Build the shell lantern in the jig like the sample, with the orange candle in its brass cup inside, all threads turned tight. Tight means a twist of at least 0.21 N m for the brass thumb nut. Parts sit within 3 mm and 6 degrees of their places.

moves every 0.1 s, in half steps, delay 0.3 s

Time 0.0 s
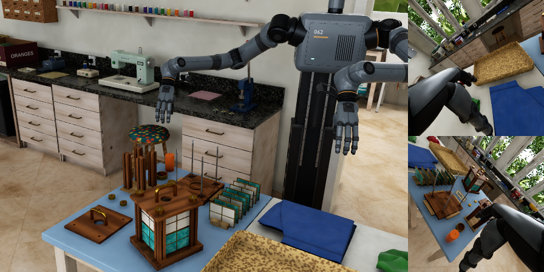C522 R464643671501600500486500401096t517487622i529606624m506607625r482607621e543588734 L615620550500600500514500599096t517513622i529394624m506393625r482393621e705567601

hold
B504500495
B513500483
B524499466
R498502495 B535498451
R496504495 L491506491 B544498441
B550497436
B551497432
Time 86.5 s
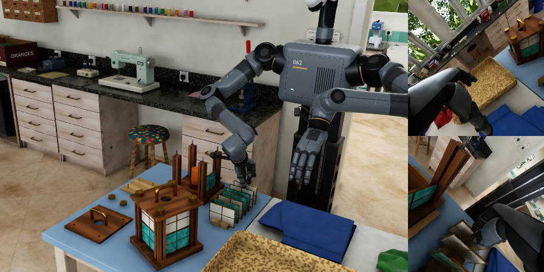C522 R547685594515598491546501589000t516541623i524555625m506554625r487540563e512617657 L581635526500600501553499585096t517513622i529394623m506393625r482393621e685582541

R501412502502530499500e467450519
R501398502501536497500 Le498506501
R501394502501540497500r500501498
R501394502504542498500
R498394501503544497500
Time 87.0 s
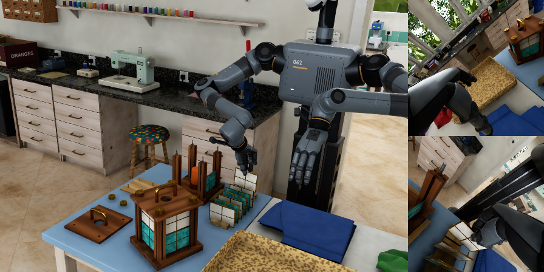C522 R547669594514599490558500581000t516542623i524555625m506554625r487541558e505608660 L581635526500600501553499585096t517513622i529394623m506393625r482393621e685582541

R490400502501546497500
R467424510501554497500
R443452519503562497500
R426480525502566495500e504454597
R418494526500566496500e513452597
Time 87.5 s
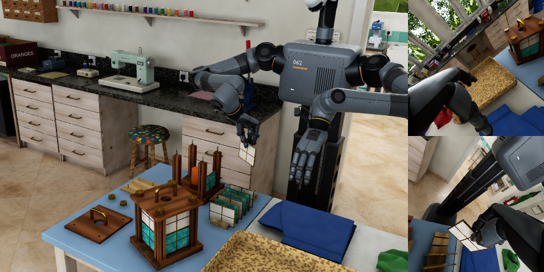C522 R546640595510599486586499551000t516542623i524555625m506554625r487542557e500597670 L581635526500600501553499585096t517513622i529394623m506393625r482393621e685583541

R416500527499564498500
R419502526499562498500
R427504522501558497500
R438506519500548500500
R464510512500528500500
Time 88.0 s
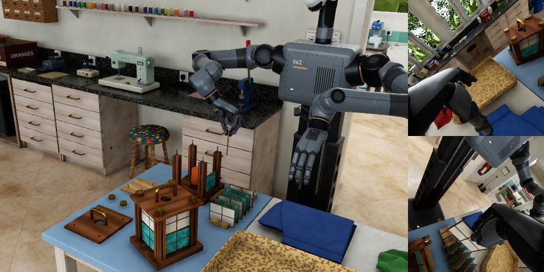C522 R526633601503598483600495492000t516542623i524555625m506554625r487542557e502582695 L581635527500600501553499585096t517513622i529394623m506393625r482393621e685583541

R487514506
R498510501500502500500
hold
hold
hold
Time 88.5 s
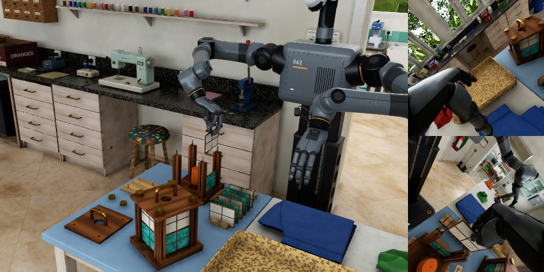C522 R512636606498598483590494457000t516542623i524555625m506554625r487542557e506572706 L581635527500600501553499585096t517513622i529394623m506393625r482393621e685583541

R500500500
hold
hold
R498508501
R498518501
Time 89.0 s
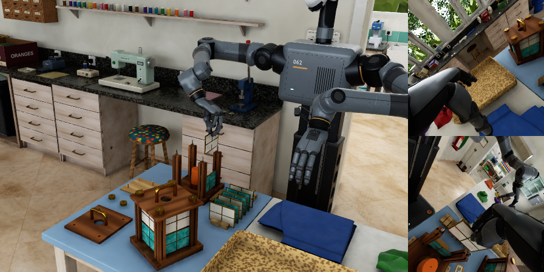C522 R512636605498598483590494457000t516542623i524555625m506554625r487542557e506572706 L581635526500600501553499585096t517513622i529394623m506393625r482393621e685583541

R498524501
R500526500e498508496
R500520500
R501512502t508536479r500501500
R501506502
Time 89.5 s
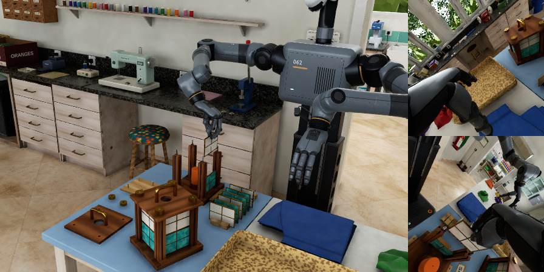C522 R512640606498598483590494457000t516542623i524555625m506554625r487542557e506574705 L581635526500600501553499585096t517513622i529394623m506393625r482393621e685583541

hold
hold
hold
R502504499
R502508499
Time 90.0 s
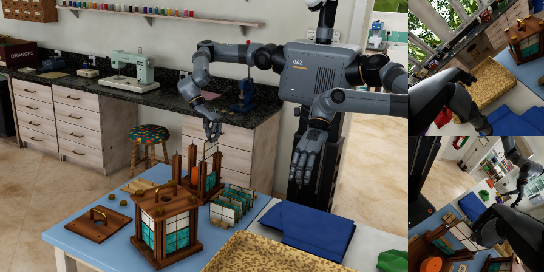C522 R512643606498598483590494457000t517542623i524556625m506554625r486543556e506575705 L581635526500600501553499585096t517513622i529394623m506393625r482393621e685582541

R500510500
R500512500
R502510499498498501500
hold
R500500500500500500500
hold
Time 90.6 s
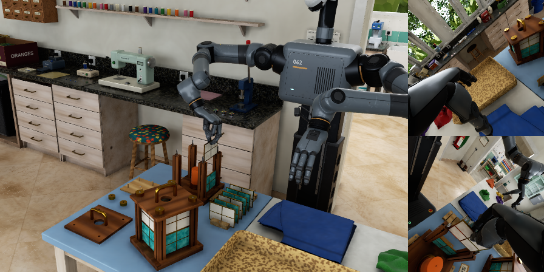C522 R512645606498598483590494457000t517542623i524556625m506554625r486543557e506577705 L581635526500600501553499585096t517513622i529394623m506393625r482393621e685582541

hold
R500516500
R500536500
R498556501
R499566503
R501554502
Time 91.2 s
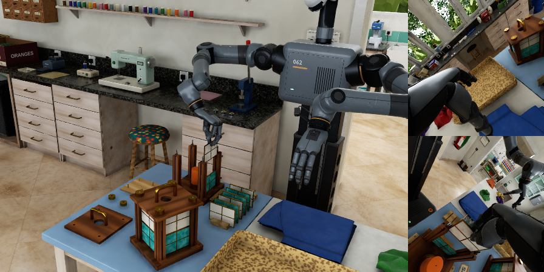C522 R512647606498598482590494458000t517542623i524556625m506554625r486543557e506579705 L581635526500600501553499585096t517513622i529394623m506393625r482393621e685582541

R502534499
R502520499
R500512500t507536479i498478489
R500506500
hold
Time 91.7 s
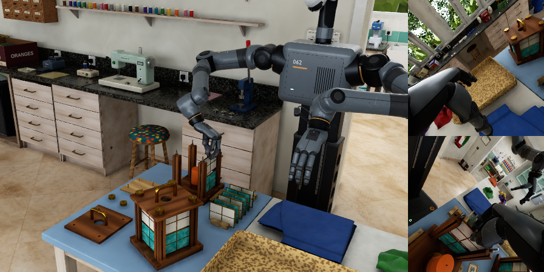C522 R512661606498598482590494458000t517542623i524556625m506554625r486543557e506588703 L581635526500600501553499585096t517513622i529394623m506393625r482393621e685582541

hold
Rt503520492i499488496m500489495
R500498500t501500500i500499500m500499500
Rt500499500i500501500m500501500
Rt500499500i500502500m500502500
Rt500499499i500502499m500502499
Rt500498499i500503499m500503499
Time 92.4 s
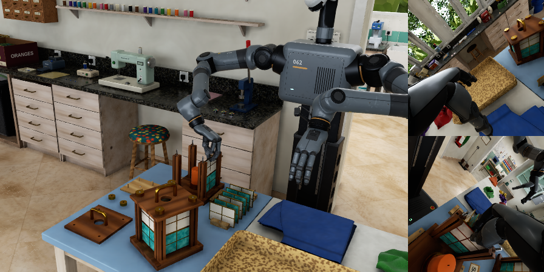C522 R512663606498598482590494458000t517540624i524556625m506555625r486543557e506589703 L581635526500600501553499585096t517513622i529394623m506393625r482393621e685582541

Rt500492499i501506499m500506499r500499504
R500496500t500493500m500505500r500499505
R501484502i500502501r500499505e496482502
R501470502500498500500t500500501i500499501m500499501r500498507
R498462501500480500500t500504500i500499500m500499500
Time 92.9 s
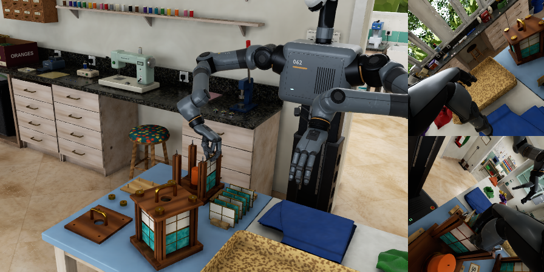C522 R512663606498598482590494458007t517536623i525560624m506559624r486543557e506589703 L581635526500600501553499585096t517513622i529394623m506393625r482393621e685582541

R500462500501460502500t501513497i500496498m500494498r500499502
R499468498501446502500t500501500i500498500m500499500r500500502
R502478495501438502500r500500501
R510490489502436504500
R521504479502436504500
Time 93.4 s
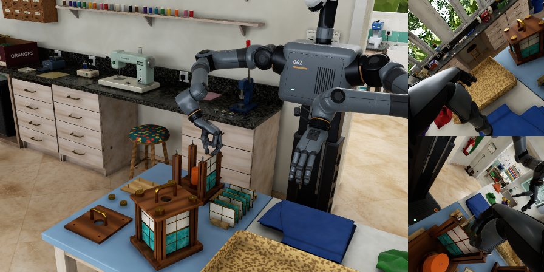C522 R512655606500598482596495472009t517536623i525561624m506560624r487540566e505586701 L581635527500600501553499585096t517513622i529394623m506393625r482393621e685583541

R537526466499438503500
R549544453499438503500t500499500
R557554446500438504500
R559558442500440504500
R561560441497442503500e523532395
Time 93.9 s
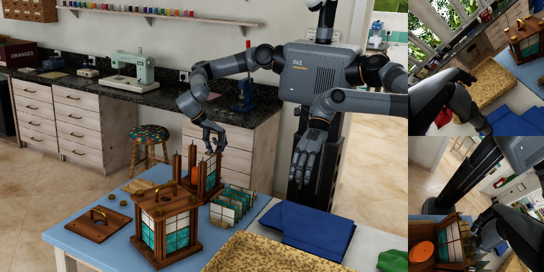C522 R517655601508598484595497532010t517534624i525560625m506560625r487540567e502597683 L581635526500600501553499585096t517513622i529394623m506393625r482393621e685583541

R560558444496442502500e521510396
R551552453497450503500e523506410
R539544465497462503500
R522530481498480501500
R506518495500494500500
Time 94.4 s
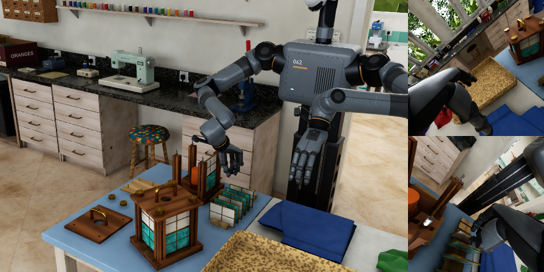C522 R534671585514598489561500579010t517533623i525560625m506560625r487540567e506608654 L581635526500600501553499585096t517513622i529394623m506393625r482393621e685582541

R501510502
hold
R500500500
hold
hold
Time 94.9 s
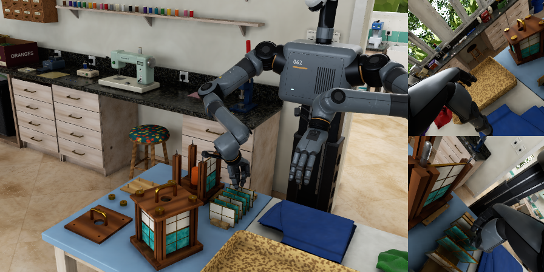C522 R539679581515599492546501589010t517533623i525560625m506560625r487540567e511610644 L581635526500600501553499585096t517513622i529394623m506393625r482393621e685582541

hold
hold
R500514500499498498500
R500530500t500503500i500497500m500497500
R500530500t500505500i499494500m500495500
